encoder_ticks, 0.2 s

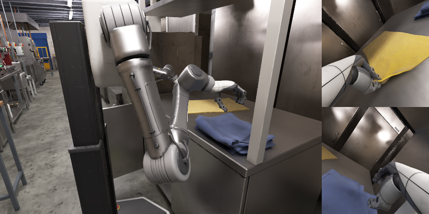R joints 10 24 -53 136 -31 -84 54, 494 -99 1035, 47 3 -88, 88 5 47, 48, tips 13 19 134, 25 83 135, 6 83 135, -11 84 131. L joints -17 70 -12 114 44 -36 25, 466 524 901, 4 -1 -100, -99 14 -4, 0, tips 17 -43 134, 26 -53 135, 9 -54 136, -11 -51 131. Torso joints 842. Base. Camera 85 -768 1280, 15 93 -32, 99 -16 -2
2166,2320,1448,3592,1696,1093,2658,48,13,19,134,25,83,135,6,83,135,-11,84,131,1859,2848,1906,3350,2545,1639,2336,0,17,-43,134,26,-53,135,9,-54,136,-11,-51,131,842,0,0,2048

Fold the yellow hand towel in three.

2166,2321,1449,3592,1697,1094,2658,48,13,18,134,25,83,135,6,83,135,-11,83,131,1896,2834,1885,3347,2537,1615,2341,0,22,-79,116,19,-33,126,5,-41,129,-11,-51,131,842,-6,7,2054
